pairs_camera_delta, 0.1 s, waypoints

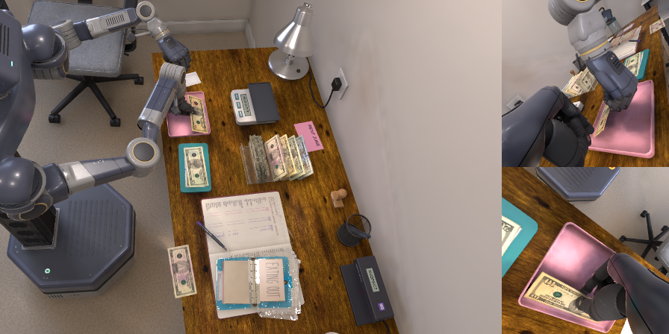R -214 -197 1536, 58 22 79, -81 25 52, 0, tips 15 41 125, 16 55 126, 7 44 74, -10 40 66, -21 39 60. L -257 -327 1530, 15 72 68, -68 -42 60, 0, tips 21 -44 80, 17 -48 125, 6 -43 75, -10 -41 66, -22 -39 60. Base. Camera 1317, 14 -47 -87

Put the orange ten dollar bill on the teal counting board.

R: position x=-1 y=-5 z=-6 rotation rx=+0.0 ry=+0.3 rz=+0.0 thumb thumb_x=+0 thumb_y=+6 thumb_z=+0 index index_x=+1 index_y=-7 index_z=-2 ring ring_x=+0 ring_y=+0 ring_z=+0 little little_x=+0 little_y=+0 little_z=+0 | L: position x=+0 y=+0 z=+1 rotation rx=+0.3 ry=+0.0 rz=+0.6 thumb thumb_x=+1 thumb_y=+0 thumb_z=+0 index index_x=+0 index_y=+0 index_z=+0 middle middle_x=+0 middle_y=+0 middle_z=+0 ring ring_x=+0 ring_y=+0 ring_z=+1 little little_x=+0 little_y=+0 little_z=+1 | base forward=+0 left=+0 turn_left=+0.0
